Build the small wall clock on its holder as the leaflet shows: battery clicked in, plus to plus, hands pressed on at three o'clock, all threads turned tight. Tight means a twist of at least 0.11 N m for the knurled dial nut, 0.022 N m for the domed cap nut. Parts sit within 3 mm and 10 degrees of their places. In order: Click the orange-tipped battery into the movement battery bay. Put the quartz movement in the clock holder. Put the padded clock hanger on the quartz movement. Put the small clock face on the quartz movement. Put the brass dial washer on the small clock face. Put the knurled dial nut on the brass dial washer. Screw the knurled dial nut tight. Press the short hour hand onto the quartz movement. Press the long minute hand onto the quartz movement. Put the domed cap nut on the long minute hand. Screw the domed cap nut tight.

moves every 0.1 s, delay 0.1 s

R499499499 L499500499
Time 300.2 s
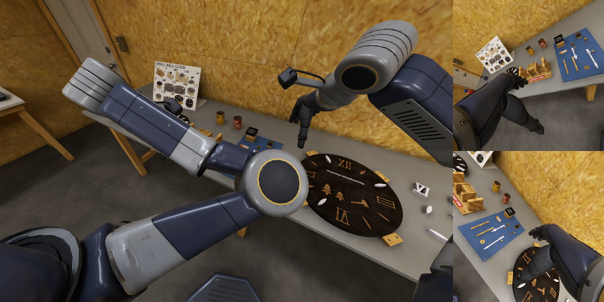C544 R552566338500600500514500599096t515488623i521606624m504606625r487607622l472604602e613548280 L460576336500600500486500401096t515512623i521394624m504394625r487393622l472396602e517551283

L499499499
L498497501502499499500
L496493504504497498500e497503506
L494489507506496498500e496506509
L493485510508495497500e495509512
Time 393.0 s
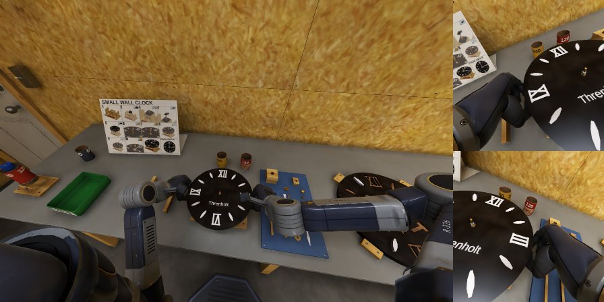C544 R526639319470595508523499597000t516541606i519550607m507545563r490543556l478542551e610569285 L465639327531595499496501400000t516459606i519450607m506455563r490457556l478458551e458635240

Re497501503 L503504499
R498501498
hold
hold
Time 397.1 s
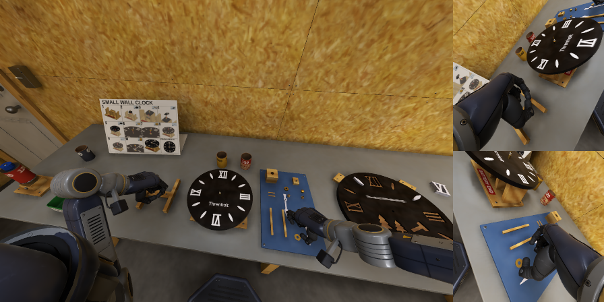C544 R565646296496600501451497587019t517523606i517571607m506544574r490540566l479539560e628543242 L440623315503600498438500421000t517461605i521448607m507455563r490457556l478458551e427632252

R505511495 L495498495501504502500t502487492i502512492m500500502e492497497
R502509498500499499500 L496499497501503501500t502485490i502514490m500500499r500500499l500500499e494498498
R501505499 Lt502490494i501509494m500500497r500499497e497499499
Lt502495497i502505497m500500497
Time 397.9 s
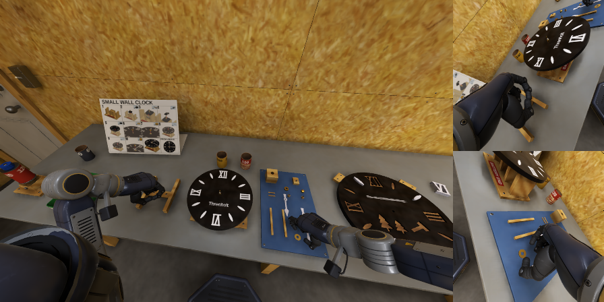C544 R568651294498600502445498584019t517523606i517571607m506544574r490540566l479539560e629546240 L438622314500600500432500426000t517460604i522449606m507456562r490457556l478458551e424631250

R500510500 Lt500497499i500503499m500501505r500502504l501501504
R500511500 Lt502489495i502510494
R500510500 Lt503483490i503515489m500500501r500500501l500500501
R499508499 Lt502486492i503512491m500500497r500499497l500499498
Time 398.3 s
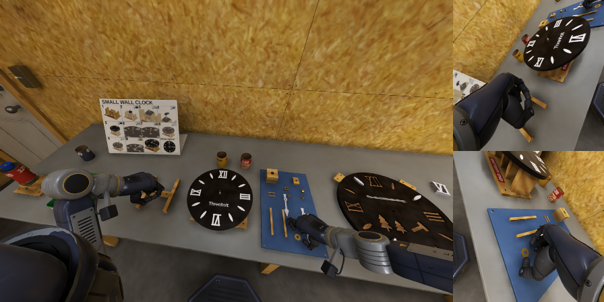C544 R568655295498600502445498584019t517523606i517571607m506544574r490540566l479539560e630550240 L438622314500600500432500426000t517460604i520449606m507456567r490458559l479459554e424631250

R500504499 Lt502491495i503508495r500499497
R500501499 Lt501496498i502504498m500500497l500499498
Rt500500501 Lt501501500i501499500m500500497r500499498l500499498
Lt501502500m500499499r500499499l500500499
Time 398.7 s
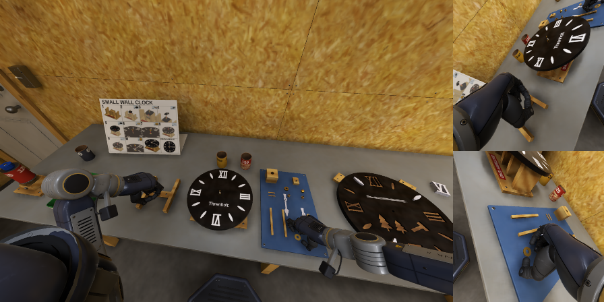C544 R568657295498600502445498584019t517523606i517571607m506544574r490540566l479539560e630553240 L438622314500600500432500426000t517459604i519449606m507456564r490458557l478458552e424631250

Lt500502500i499498500m500499502r500500501l501501501
Rt500505500i500495500 Lm500500504r500501503l501501503
Lt501494497i501506497m500501504r500501504l501501503
Lt502487493i503513492r500501502
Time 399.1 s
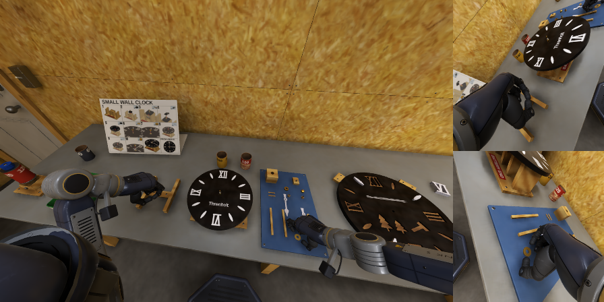C544 R568657295498600501446498584019t517523606i517570607m506544574r490540566l479539560e630553240 L438622314500600500432500426000t517461604i520447607m507455564r490458557l478459552e424631251

Ri500495500 Lt503484490i503515489m500500499r500500499l500500499
Lt502489494i501509494m500500497r500499497l500499498
Rt500501500i500495500 Lt502494497i502505497
Rt501503500i501495500 Lt501499499i501501499m500500497r500499498l500499498
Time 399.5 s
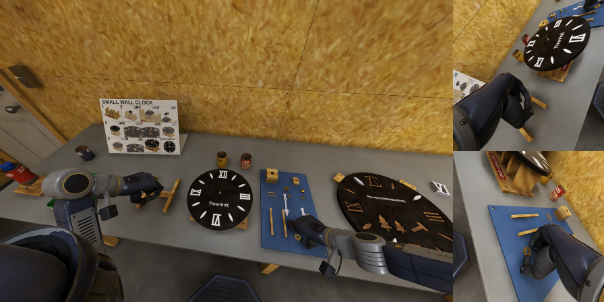C544 R568657295498600501446498584011t517528606i518564607m506544574r490540566l479539560e630553240 L438622314500600500432500426000t516459604i520450606m507456565r490458558l478459553e424631250

Lt500502501i500498501m500499498r500499498l500499498
Rt500504500i500495500 Lm500499500r499500500l501500500
Rt500501500i500499500 Lm500500503r500501502l501501502
Rt500503499i500497498m500500498r500500499l500500498 Lt501498498i501502498m500501505r500502504l501502503
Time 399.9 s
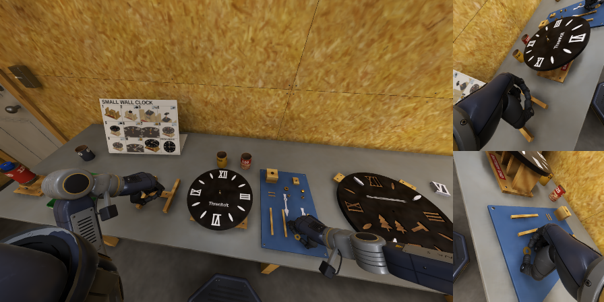C544 R568657295498600502445498584008t517530606i518561608m506544574r490540566l479539560e630553240 L438622314500600500432500426000t517461605i520448607m507455562r490457556l478458550e424631250

Rt501505498i501495497m500500497r500500497 Lt502490494i502509493r500501503
Ri501494497m500500497l501500497 Lt503484490i503515489m500500501r500500501l500500501
Rm500500497r500500497 Lt502487493i502512492m500500497r500499498l500499498
Rm500500497r500500497l501501497 Lt502492496i503508496
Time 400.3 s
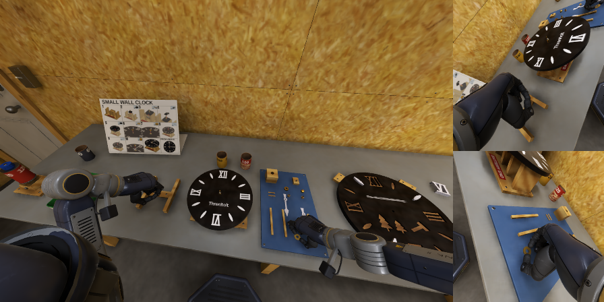C544 R568657295498600502445498584007t517531607i518561608m506544572r490540564l479539558e630553240 L438622314500600500432500426000t517459603i519449606m507456567r490458559l479460553e424631251

Rt500504497m500500497 Lt501497498i502504498m500500497r500499497
Rm500500497r500500497l500500498 Lt501502501i501499501m500500497r500499498l500499498
Rm500500497r500500497l500500498 Lt500502501i501498501m500499499l500499499
Re501507493 Lm500499502r500500501l501500501
